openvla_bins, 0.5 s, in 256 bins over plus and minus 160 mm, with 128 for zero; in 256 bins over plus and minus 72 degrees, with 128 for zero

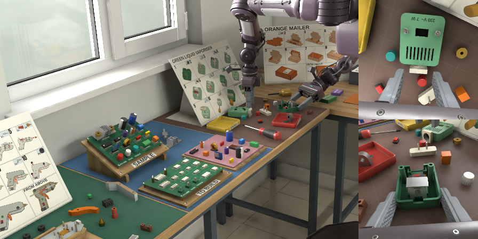R 500 -63 2105, -78 60 -18, -42 -29 86, 65. L 297 -70 2042, 6 93 36, 35 -35 87, 43. Base. Camera 1478, -6 -93 -36

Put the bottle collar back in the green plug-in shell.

128 128 128 128 128 128 129 130 143 134 128 128 128 100 128 128 128
